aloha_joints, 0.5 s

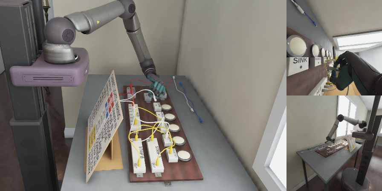R joints -42 78 -2 73 128 -82 -73, 475 135 909, -32 -65 -69, 72 -64 27, 1, tips 18 34 106, 19 56 108, 7 45 65, -10 42 58, -21 41 53. Torso joints 853. Base. Camera 265 -984 1510, 12 88 -46, 99 -10 6
[-0.734, 1.368, -0.038, 1.269, 2.235, -1.429, -1.277, 0.01, 0.018, 0.034, 0.106, 0.019, 0.056, 0.108, 0.007, 0.045, 0.065, -0.010, 0.042, 0.058, -0.021, 0.041, 0.053, 0.853, 0.000, 0.000, 0.000]

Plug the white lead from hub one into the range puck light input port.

[-0.573, 1.574, -0.014, 0.946, 2.286, -1.570, -1.674, 0.00, 0.018, 0.038, 0.105, 0.019, 0.053, 0.106, 0.007, 0.045, 0.064, -0.010, 0.042, 0.058, -0.021, 0.041, 0.053, 0.854, 0.000, 0.000, 0.000]
